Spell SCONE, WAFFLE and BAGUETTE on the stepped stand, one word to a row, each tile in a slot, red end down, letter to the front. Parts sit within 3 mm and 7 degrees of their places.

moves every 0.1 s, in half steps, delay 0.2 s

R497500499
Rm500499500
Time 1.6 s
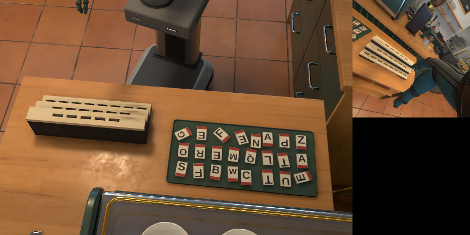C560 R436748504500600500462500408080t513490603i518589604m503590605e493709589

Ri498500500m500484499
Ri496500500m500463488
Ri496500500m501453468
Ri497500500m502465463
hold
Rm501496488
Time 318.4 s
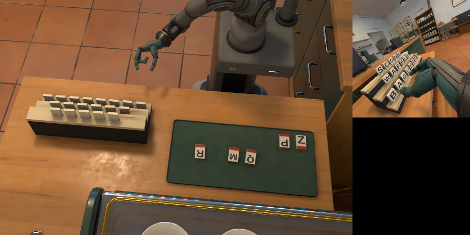C560 R477803478488531406401498512024t512514604i512565606m505537562e538727487

done
